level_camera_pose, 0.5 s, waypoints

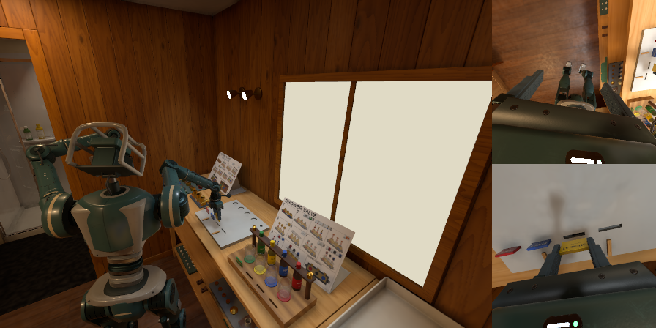R -187 809 1238, 2 100 2, 53 1 -85, 49. L -695 459 1140, 0 100 0, 99 0 16, 110. Base. Camera 893, 0 34 94, 100 0 0
R453702560502600502553501415049 L326615535500600500599500516110 B500500500

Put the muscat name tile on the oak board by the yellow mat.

R465698515503600502555500416040
